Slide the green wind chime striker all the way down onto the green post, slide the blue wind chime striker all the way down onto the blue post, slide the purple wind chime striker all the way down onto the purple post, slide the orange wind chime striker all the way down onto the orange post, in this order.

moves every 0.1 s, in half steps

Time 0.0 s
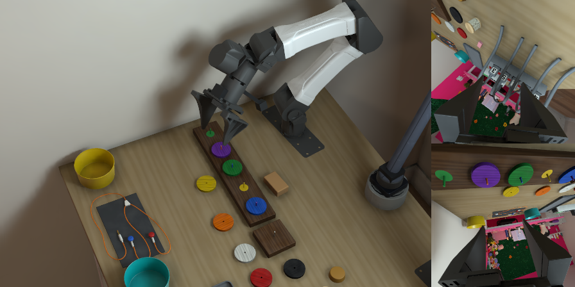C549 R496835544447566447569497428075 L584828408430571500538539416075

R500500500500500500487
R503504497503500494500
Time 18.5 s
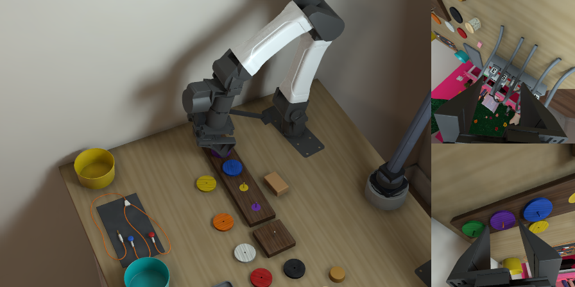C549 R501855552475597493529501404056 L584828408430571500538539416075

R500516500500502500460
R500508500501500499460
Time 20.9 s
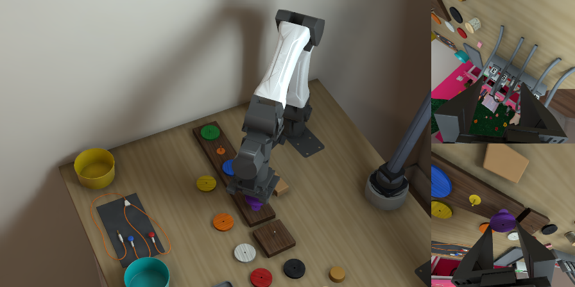C549 R522848507492597476594499466048 L584828408430571500538539416075

R504510496
R504510499500498500500
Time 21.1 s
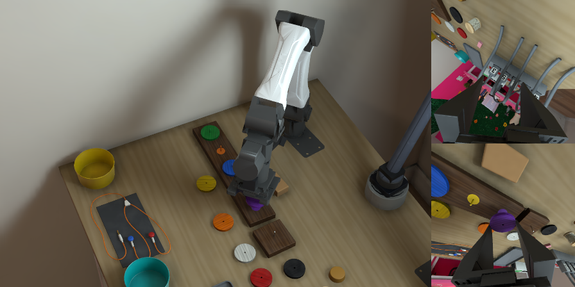C549 R522849506492597475594499467048 L584828408430571500538539416075

R503508500
hold
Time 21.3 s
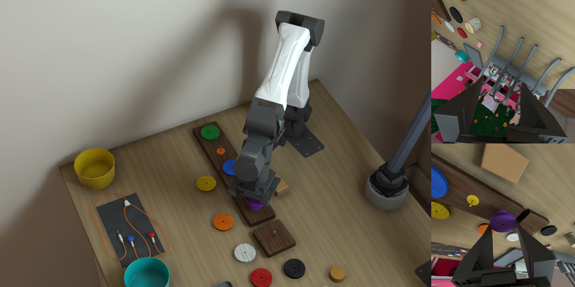C549 R522849507492597475594499467048 L584828408430571500538539416075

hold
R500506500
R500510497
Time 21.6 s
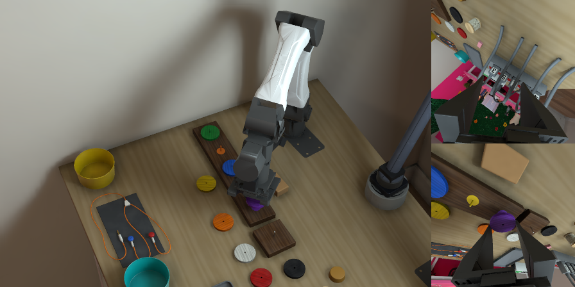C549 R522850507492597475594499467048 L584828408430571500538539416075

R502510496
R500510497
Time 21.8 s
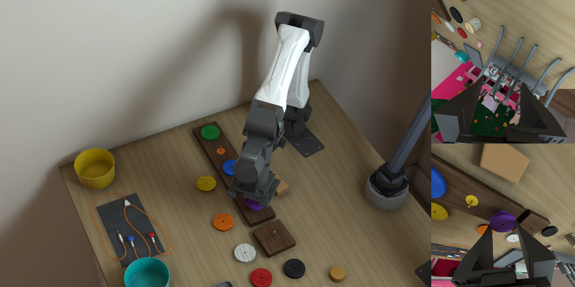C549 R522850506492597475594499467048 L584828408430571500538539416075

R500510500
R501510501
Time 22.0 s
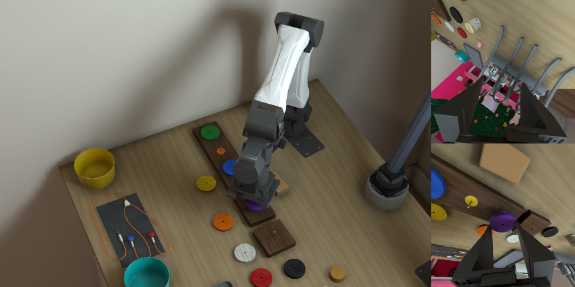C549 R522851506492597475594499467048 L584828408430571500538539416075

R499510501
R496512501500502500500
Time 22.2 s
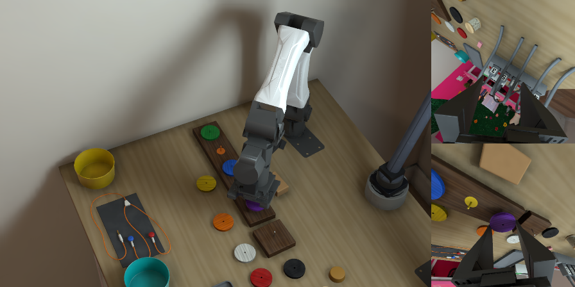C549 R522852506492597475594499467048 L584828408430571500538539416075

R500510500500500500500
R506508500501498499500
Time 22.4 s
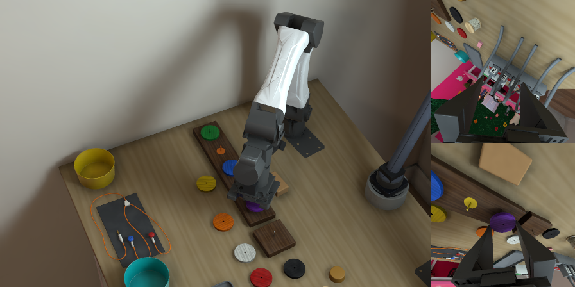C549 R522852506492597475594499467048 L584828408430571500538539416075

R503506500
hold
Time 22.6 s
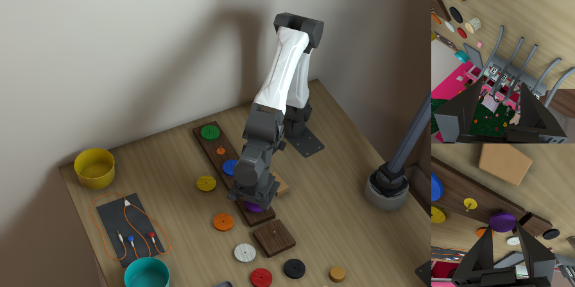C549 R522853506493597476595499467048 L584828408430571500538539416075

hold
hold
R501510499
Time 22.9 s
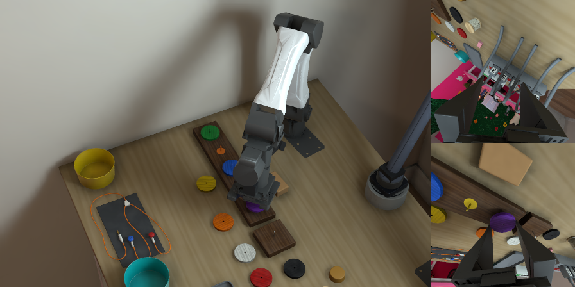C549 R522853506493597476594499467048 L584828408430571500538539416075

R501516499
R500518500
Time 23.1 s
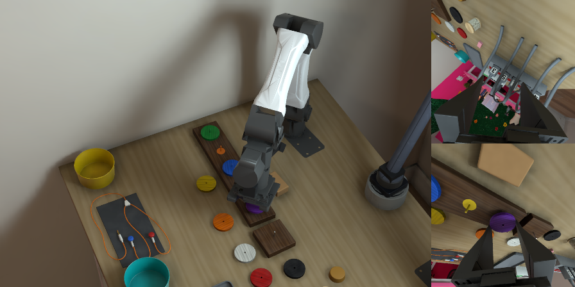C549 R522854506493597476594499467048 L584828408430571500538539416075

R500516500
R501514499
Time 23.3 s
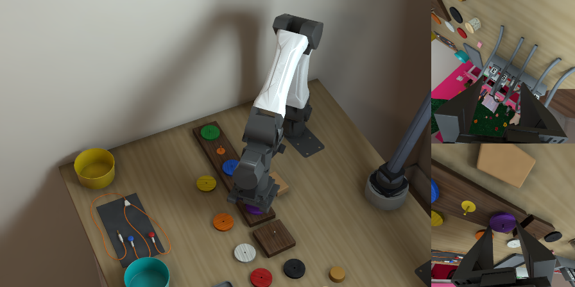C549 R522856506493597476594499467048 L584828408430571500538539416075

R503512500
hold
R500508500
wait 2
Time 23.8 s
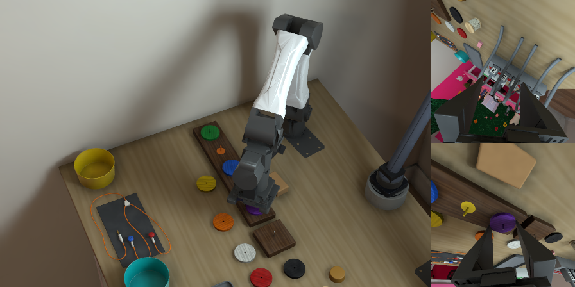C549 R522856506493597476594499467048 L584828408430571500538539416075

R501506499500498500514
R501504499
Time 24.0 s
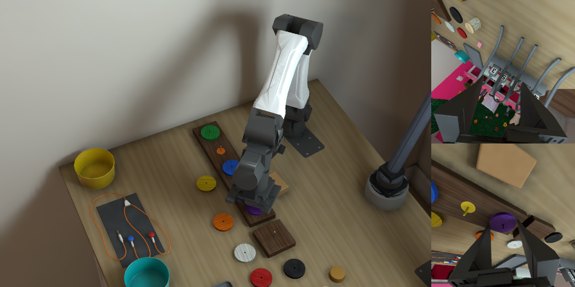C549 R522856506493597476595499468062 L584828408430571500538539416075

R500500497
R499494496499500501500
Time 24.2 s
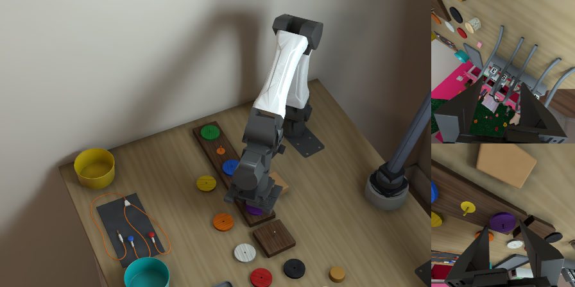C549 R522856506493597476595499468062 L584828408430571500538539416075

R499482496
R494470494
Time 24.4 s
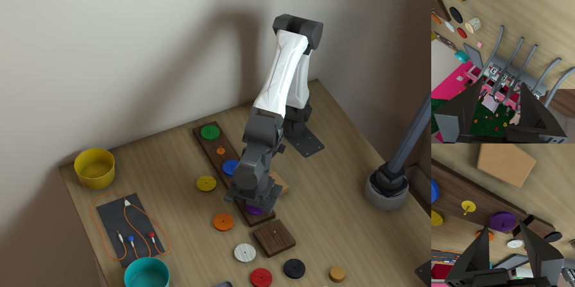C549 R522855506492597476594499467062 L584828408430571500538539416075

R466464482497508500500
R434466469499518501500
